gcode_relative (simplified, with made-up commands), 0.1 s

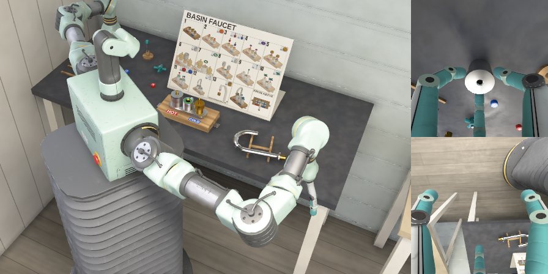R 376 -453 1108, 0 0 -100, 0 100 0, 142, tips 0 -82 147, 71 41 147, -71 41 147. L 312 736 892, 0 0 -100, 97 22 0, 53, tips 0 35 146, 29 -17 146, -29 -17 146. Base. Camera -341 -1050 2205, 39 59 -71, 85 -52 3

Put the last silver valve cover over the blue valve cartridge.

T2 G91 G1 X0.1 Y0.0 Z-0.7 A0.0 B0.0 C0.0 S56.4
T2 M100 (thumb) 0.0 3.9 1.1
T2 M100 (index) 4.8 -2.9 1.3
T2 M100 (middle) -4.9 -2.9 1.3
